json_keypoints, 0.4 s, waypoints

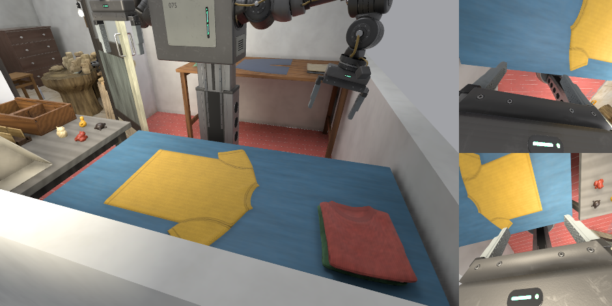R 454 -50 415, 0 0 -100, 0 -100 0, 110. L 308 552 249, 4 -19 -98, 4 -98 19, 110. Base. Camera 1040 496 527, -79 -29 -54, -34 94 -1
{"right": {"points": [454.2, -50.0, 535.1, 454.2, 15.1, 415.2, 454.3, -114.9, 415.1]}, "left": {"points": [303.3, 574.2, 367.2, 310.4, 488.2, 261.5, 305.0, 615.8, 237.2]}, "base": [0.0, 0.0, 0.000]}

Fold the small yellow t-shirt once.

{"right": {"points": [454.5, -50.3, 535.2, 454.5, 14.7, 415.2, 454.6, -115.3, 415.2]}, "left": {"points": [307.4, 465.9, 246.9, 282.0, 370.6, 152.6, 323.1, 487.4, 113.0]}}
